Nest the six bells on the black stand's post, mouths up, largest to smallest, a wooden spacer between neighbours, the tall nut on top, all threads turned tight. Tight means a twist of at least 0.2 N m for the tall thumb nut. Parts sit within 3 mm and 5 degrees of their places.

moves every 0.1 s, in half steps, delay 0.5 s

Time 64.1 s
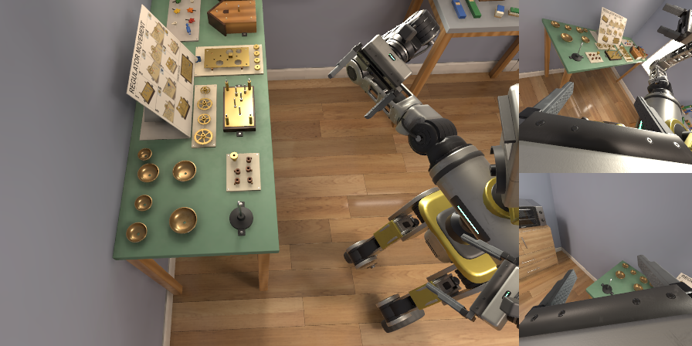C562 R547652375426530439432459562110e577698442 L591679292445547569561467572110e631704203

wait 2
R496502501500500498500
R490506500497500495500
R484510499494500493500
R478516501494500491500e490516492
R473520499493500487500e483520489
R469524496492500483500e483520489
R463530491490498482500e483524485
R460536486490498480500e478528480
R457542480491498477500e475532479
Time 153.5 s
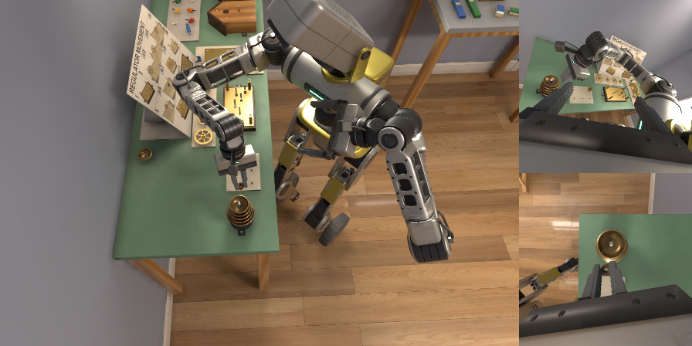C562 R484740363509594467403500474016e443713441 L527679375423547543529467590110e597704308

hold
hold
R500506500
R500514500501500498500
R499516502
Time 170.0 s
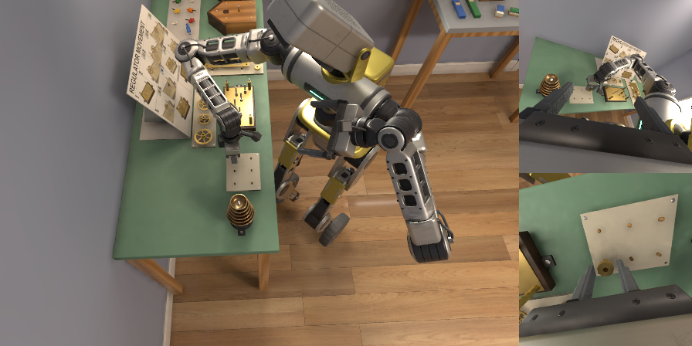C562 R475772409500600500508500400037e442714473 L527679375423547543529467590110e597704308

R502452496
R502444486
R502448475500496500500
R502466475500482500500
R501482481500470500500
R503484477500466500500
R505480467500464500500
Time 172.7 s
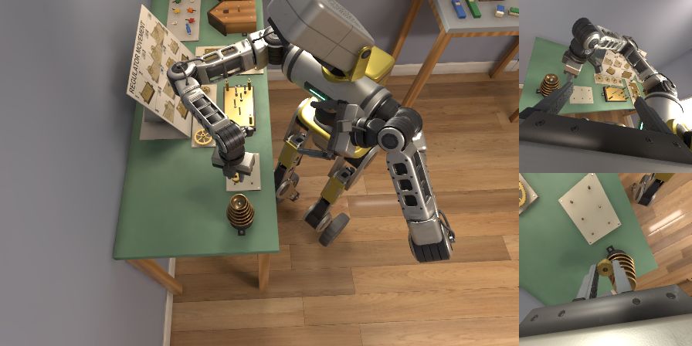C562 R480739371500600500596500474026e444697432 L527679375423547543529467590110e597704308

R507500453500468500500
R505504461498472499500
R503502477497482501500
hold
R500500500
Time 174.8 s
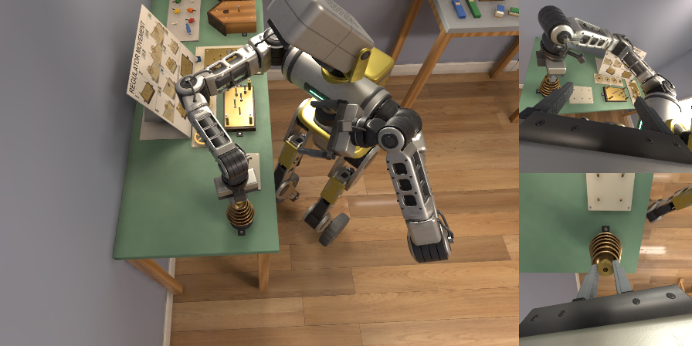C562 R482741353500600499596500527026e451696418 L527679375423547543529467590110e597704308

R500502500501608498500
R500502500500610500500
R500502500500610500500
R500502500500608500500
R500502500500608500500
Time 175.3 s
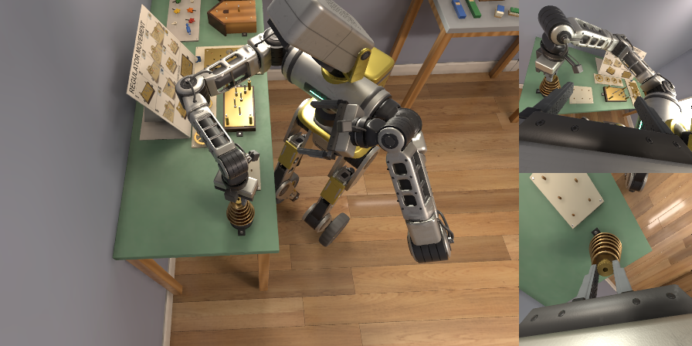C562 R482741353500600500589500454026e451697418 L527679375423547543529467590110e597704308

R500502500500608500500
R500502500500608500500
R500502500500608500500
R500502500500610500500e500496500
R500502500500610500500
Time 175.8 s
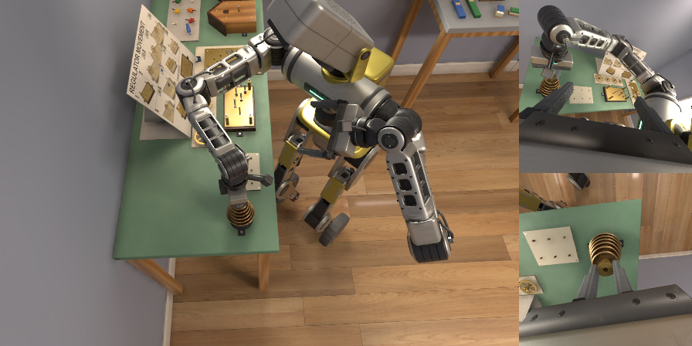C562 R482741353500600500505500400026e451697417 L527679375423547543529467590110e597704308

R500502500500608500500
R500502500500608500500e501500498
R500502500500608500500
R500502500500608500500
R500502500500610500500
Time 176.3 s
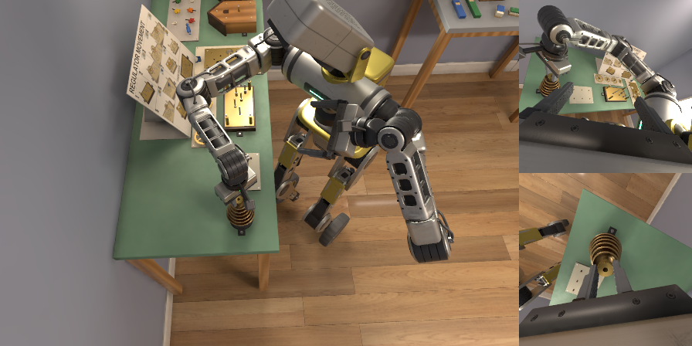C562 R482741353500600500417500444026e451698417 L527679375423547543529467590110e597704308

R500502500500610500500
R500502500500608500500
R500502500500608500500
R500502500500608500500
R500502500500608500500
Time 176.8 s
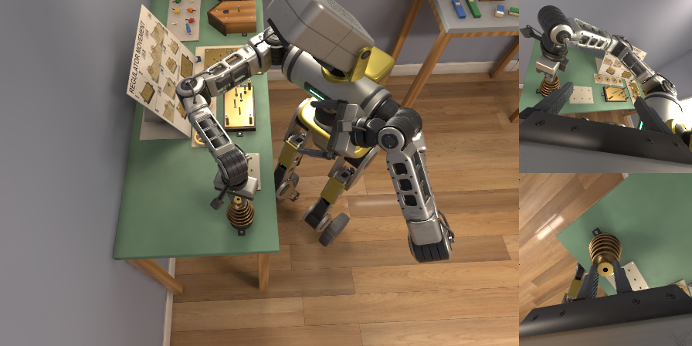C562 R482741353500600500409500542026e451698418 L527679375423547543529467590110e597704308

R500502500500608500500
R500502500500610500500
R499502502500602500510
R499502502500562500500
R500500500500522500500
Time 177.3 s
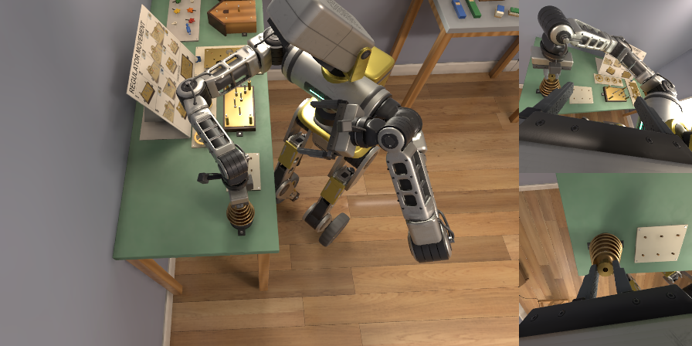C562 R482741353500600500490500600026e452699417 L527679375423547543529467590110e597704308

hold
hold
R500500500
hold
hold
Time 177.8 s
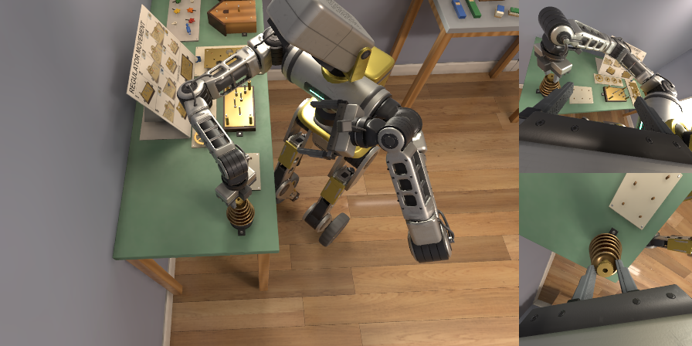C562 R482741353500600500571500570036e452701418 L527679375423547543529467590110e597704308

R500500500500454500500
R500500500500408500500
R500500500500392500500
R500500500500392500500
R498500499500392500500
R498500499500392500500
R500500500500392500500
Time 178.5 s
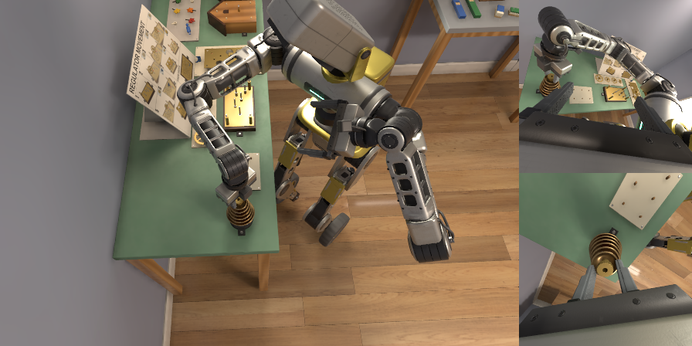C562 R482741353500600500562500579036e452701417 L527679375423547543529467590110e597704308

R500500500500392500500
R500500500500392500500
R500500500500392500500
R500500500500390500500
R500500500500390500500
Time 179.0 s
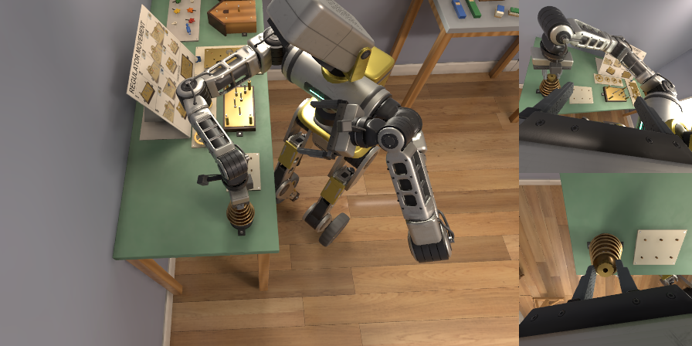C562 R482741353500600500465500594036e451699418 L527679375423547543529467590110e597704308

R500500500500392500500
R500498500500392500500
R500498500500392500500
R500500500500392500500
R500502500500392500500
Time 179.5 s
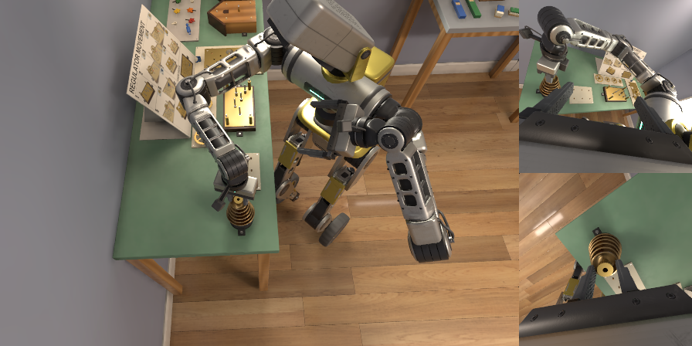C562 R482741353500600500402500517036e451697418 L527679375423547543529467590110e597704308

R500500500501392498500
R500500500501392498500
R500500500500392500500
R500500500500390500500
R500500500500390500500
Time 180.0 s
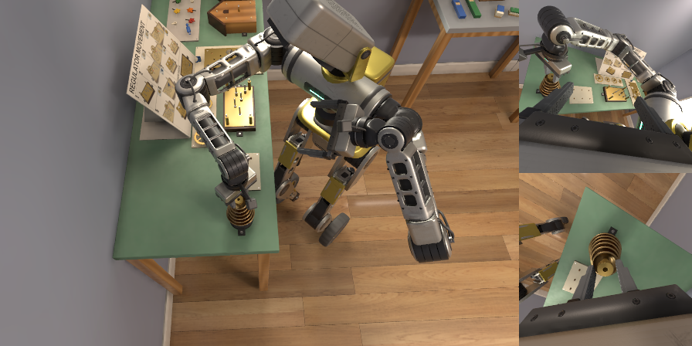C562 R482741353500600500435500424036e451696418 L527679375423547543529467590110e597704308

R501500498500392500500
R500498500500392500500
R500498500500392500500
R500500500500392500500
R500500500500392500500
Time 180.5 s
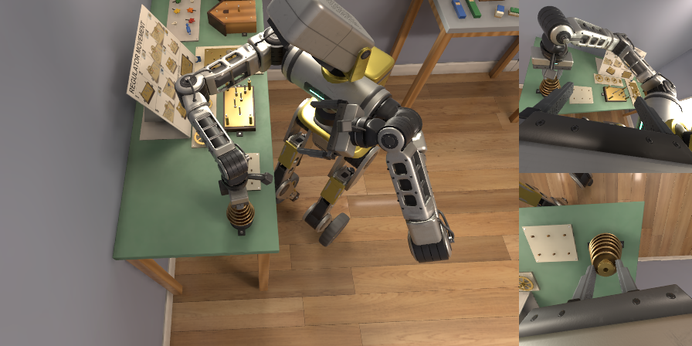C562 R482741353500600500532500405036e451695418 L527679375423547543529467590110e597704308

R500500500500400500473
R500500500500440500500
R500502500500490500500
R500502500500546500500
R500502500500588500500
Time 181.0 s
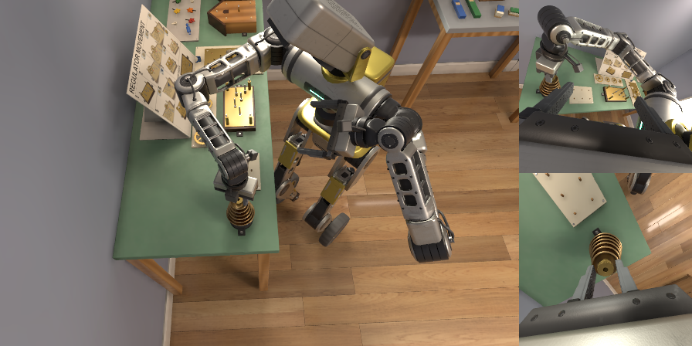C562 R482741353500600500598500478036e451694418 L527679375423547543529467590110e597704308

R500502500500606500500
R500502500500608500500
R500502500500608500500
R500502500500608500500
R500502500500608500500
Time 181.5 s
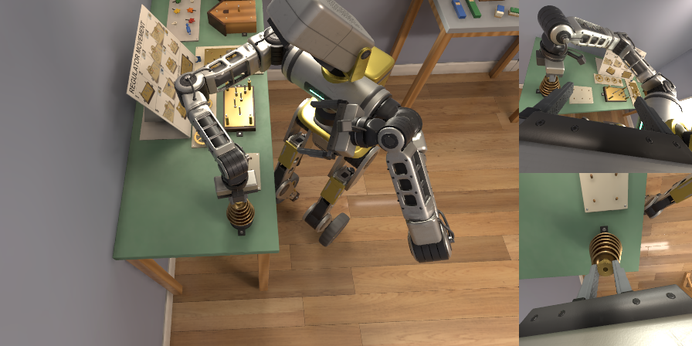C562 R482741353500600500600500510026e451694418 L527679375423547543529467590110e597704308

R500502500500608500500
R500502500500608500500
R500502500500608500500
R500502500500608500500
R500502500500608500500
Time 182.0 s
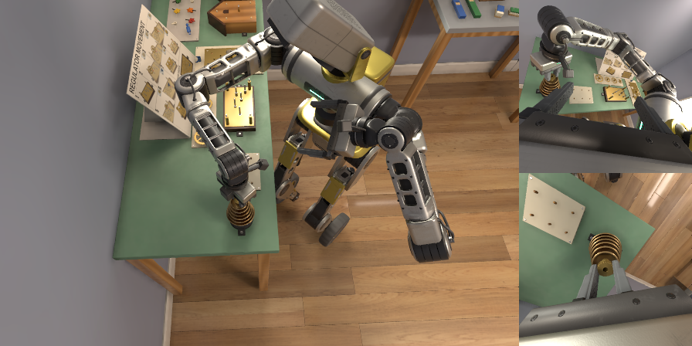C562 R482741353500600500561500421026e451694418 L527679375423547543529467590110e597704308

R500502500500608500500
R500502500500610500500
R500502500500610500500
R500502500500608500500e500510500
R500502500500608500500
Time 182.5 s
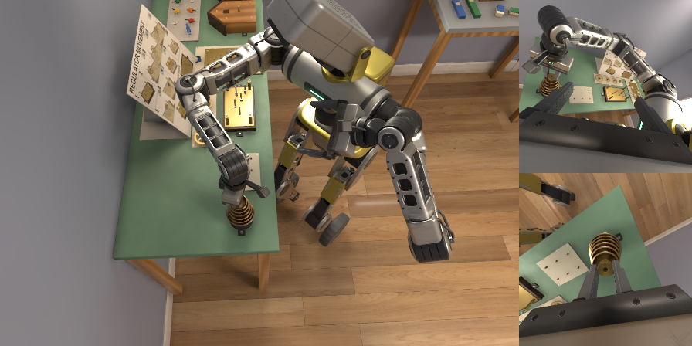C562 R482741353500600500463500407026e451695418 L527679375423547543529467590110e597704308

R500502500500608500500
R500502500500608500500
R500502500500608500500
R500502500500608500500
R500502500500608500500
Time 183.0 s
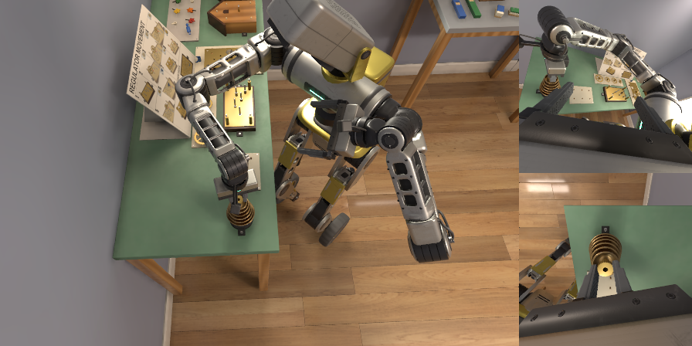C562 R482741353500600500401500484026e451696418 L527679375423547543529467590110e597704308

R500502500500608500500
R500502500500608500500
R500502500500608500500e503512499
R500502500500608500500
R500502500500608500500
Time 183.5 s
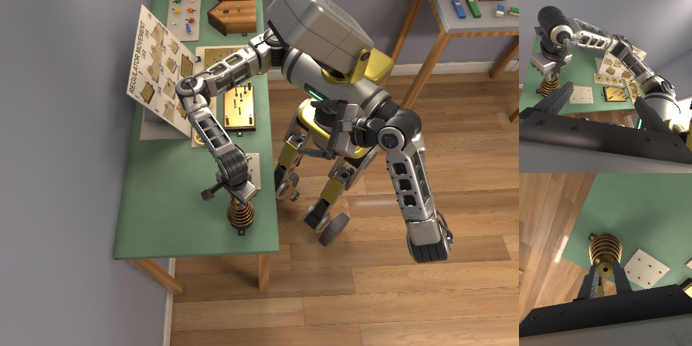C562 R482741353500600500435500576026e451697418 L527679375423547543529467590110e596704308

R500502500500602500510
R500502500500564500500
hold
hold
hold
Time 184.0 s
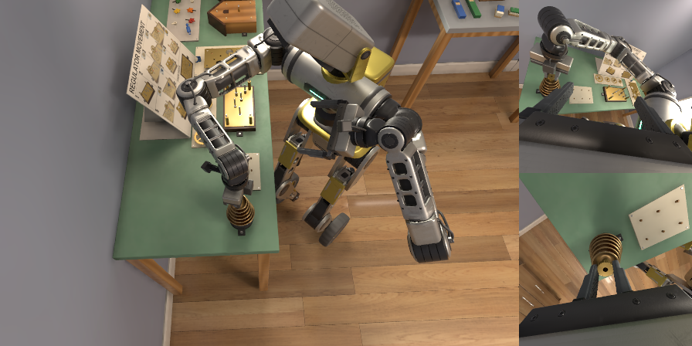C562 R482741353500600500532500595026e452699417 L527679375423547543529467590110e597704308

R500498500500500500500
hold
R500500500
hold
R500500500500492500500
R500500500500454500500
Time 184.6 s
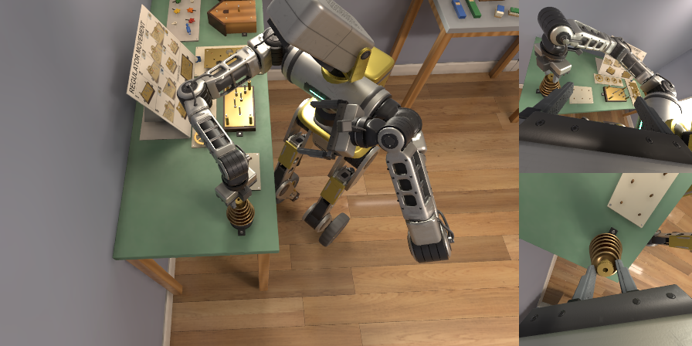C562 R482741353500600500572500569036e452700417 L527679375423547543529467590110e597704308

R500500500500414500500
R500500500500396500500
R498500499500392500500
R498500499500390500500
R500500500500392500500
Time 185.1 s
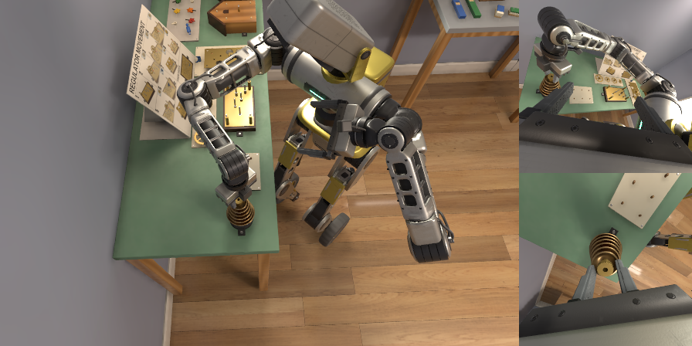C562 R482741353500600500567500574036e452700417 L527679375423547543529467590110e597704308

R502500501500392500500
R500500500500390500500
R500500500500390500500
R500500500500392500500
R500500500500392500500
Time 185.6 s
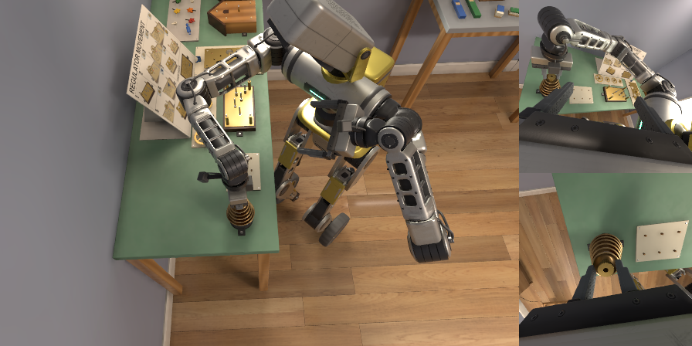C562 R482741353500600500475500597036e451699418 L527679375423547543529467590110e597704308

R500500500500392500500
R500500500500392500500
R500500500500392500500
R500500500500392500500
R500500500500390500500
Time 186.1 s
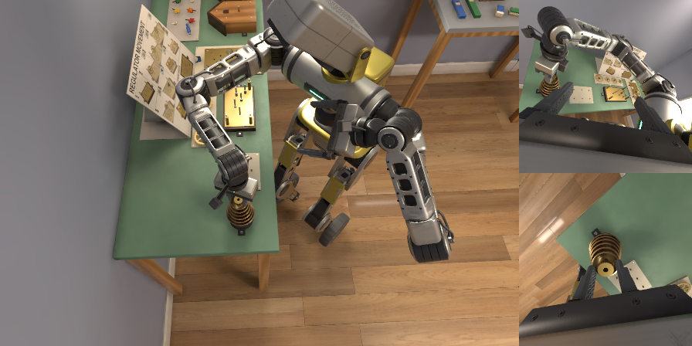C562 R482741353500600500404500528036e451697418 L527679375423547543529467590110e597704308

R500500500500390500500
R500500500500392500500
R500500500500392500500
R500500500500392500500
R500500500500392500500
